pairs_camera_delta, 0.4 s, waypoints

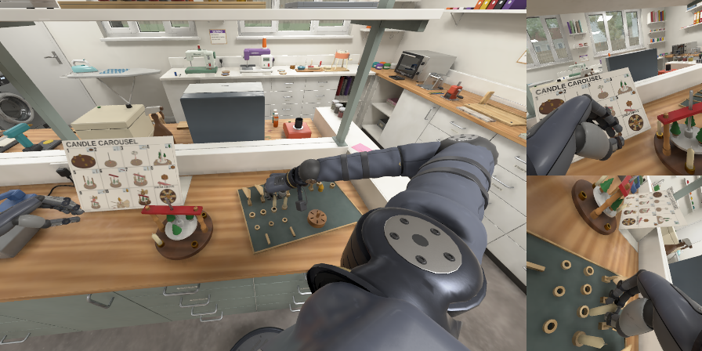R 46 84 700, 6 49 87, -98 -12 13, 4, tips 15 37 124, 24 60 125, 7 50 124, -10 40 59, -21 40 54. L -534 113 505, 53 33 78, 0 92 -39, 5, tips 15 -37 125, 21 -57 126, 4 -57 126, -12 -57 122, -28 -60 109. Base. Head -41 43. Camera 638, 0 -73 -68

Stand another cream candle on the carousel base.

R: position x=+0 y=-5 z=-6 rotation rx=-0.7 ry=-0.3 rz=-0.2 grip=-4 thumb thumb_x=+1 thumb_y=+7 thumb_z=-2 index index_x=-1 index_y=-7 index_z=-2 middle middle_x=+0 middle_y=+0 middle_z=+0 ring ring_x=-1 ring_y=+2 ring_z=-2 little little_x=+0 little_y=+0 little_z=-1 | L: position x=+0 y=+0 z=+0 grip=+1 thumb thumb_x=+0 thumb_y=+1 thumb_z=+1 index index_x=+0 index_y=+0 index_z=+0 middle middle_x=+0 middle_y=+0 middle_z=+0 ring ring_x=+0 ring_y=+0 ring_z=+0 little little_x=+0 little_y=+1 little_z=+0 | base forward=+0 left=+0 turn_left=-0.1 | head pan=+0.1 tilt=+0.0
